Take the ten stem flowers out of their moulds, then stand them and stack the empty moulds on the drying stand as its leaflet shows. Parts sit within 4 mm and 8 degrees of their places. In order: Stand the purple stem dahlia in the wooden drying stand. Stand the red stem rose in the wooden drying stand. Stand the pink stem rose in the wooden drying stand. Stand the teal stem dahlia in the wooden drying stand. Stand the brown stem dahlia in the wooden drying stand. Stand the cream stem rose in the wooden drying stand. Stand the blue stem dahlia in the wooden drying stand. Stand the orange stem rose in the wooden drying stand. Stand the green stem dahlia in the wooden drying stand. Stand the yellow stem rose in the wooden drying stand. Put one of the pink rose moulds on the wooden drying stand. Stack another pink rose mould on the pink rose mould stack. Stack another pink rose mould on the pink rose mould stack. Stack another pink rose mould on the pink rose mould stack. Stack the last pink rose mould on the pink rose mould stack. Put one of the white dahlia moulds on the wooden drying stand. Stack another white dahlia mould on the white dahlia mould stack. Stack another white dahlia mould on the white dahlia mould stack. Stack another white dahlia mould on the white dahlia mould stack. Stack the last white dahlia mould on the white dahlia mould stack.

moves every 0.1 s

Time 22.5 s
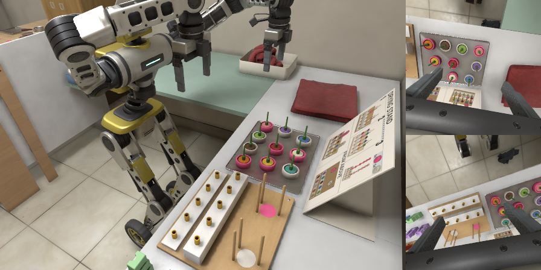C536 R492584428500600500558500582110e426542401 L560594480500600500558500582110e533551546

hold
B500500497
B500500490
B500500479
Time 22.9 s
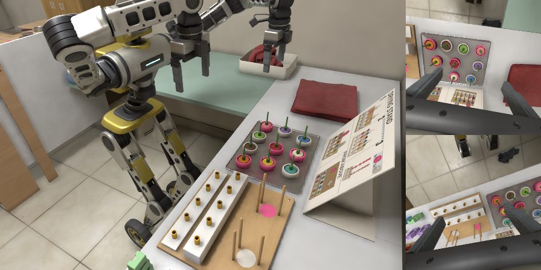C536 R490584427500600500559500580110e425542401 L559594477500600500559500580110e533551544

L500500499 B500500469
R499500499 B500500459
B500500451
L499500499 B500500443
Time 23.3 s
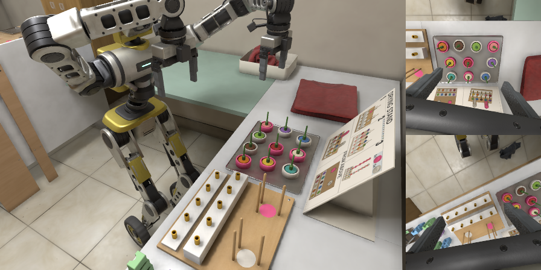C536 R479584419500600500570500572110e412542402 L554594459500600500570500572110e537551531

B500500436
B500500431
B500500427
R499500500 B500500424
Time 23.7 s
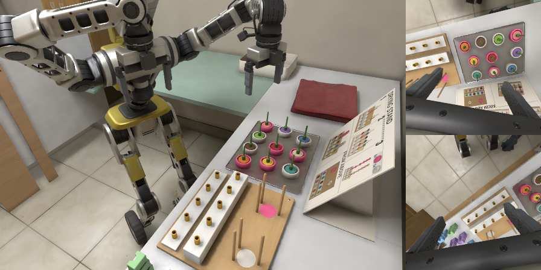C536 R458584410500600500584500555110e390542408 L541594433500600500584500555110e540551508

B500500422
B500500422
B500500423
L500500500 B500500426
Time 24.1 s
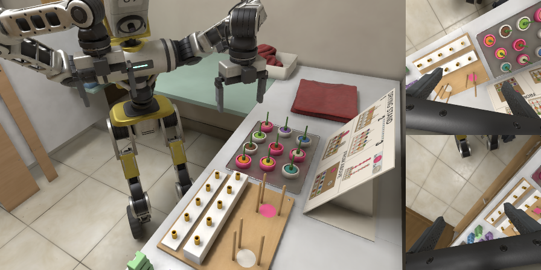C536 R434584406500600500594500533110e368542420 L520594408500600500594500533110e537551481

B500500430
B500500435
R501500500 B500500441
B500500449
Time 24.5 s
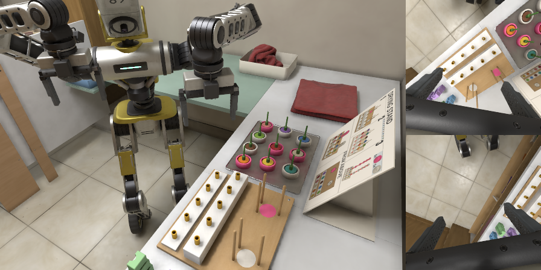C536 R415584406500600500599500514110e351542434 L499594392500600500599500514110e529551459

B500500457
B500500467
L501500501 B500500477
R501500500 B500500487
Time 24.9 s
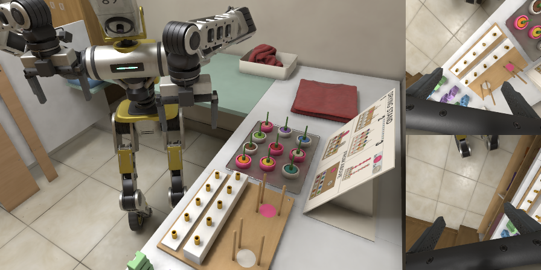C536 R406584408500600500600500506110e344542442 L489594386500600500600500506110e524551448

L502500500 B502500495
R501500500 B509500500
B520500501
B532500500
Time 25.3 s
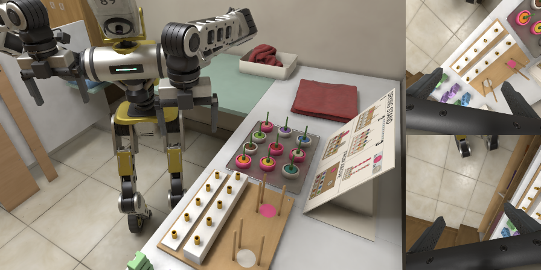C536 R406584402500600499600500505110e344542439 L489594380500600500600500505110e524551444

B543500500
B552500500
B558500500
B562500500
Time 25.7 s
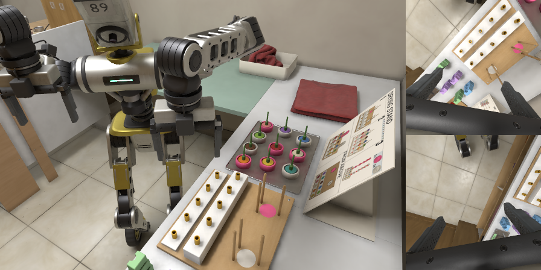C536 R407584382500600500600500505110e345542417 L490594360500600500600500505110e525551422

B563500500
B563500500
B560500500
B555500500
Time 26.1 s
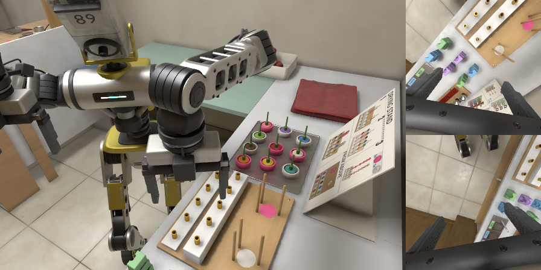C536 R408584351500600500600500505110e346542389 L491595329500600500600500505110e526551394

B547500500
B538500500
B528500500
B516500500
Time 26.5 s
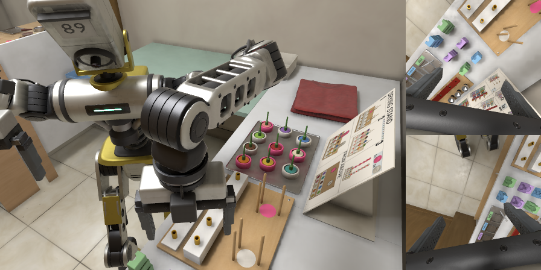C536 R409584335500600500600500505110e347542371 L492595313500600500600500505110e527551376

B505500501
B500500507
B499500516
B500500527
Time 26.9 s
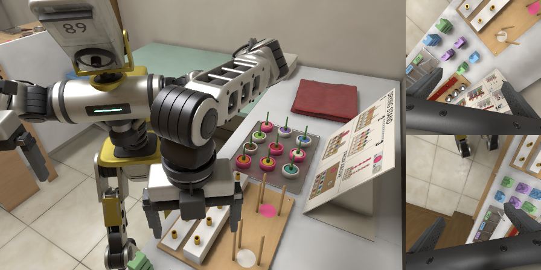C536 R412584334500600500600500508110e349542368 L496594315500600500600500508110e528551377

R501500499 L501500500 B501500537
R501500500 L501500501 B501500547
L501500501 B500500555
B500500561
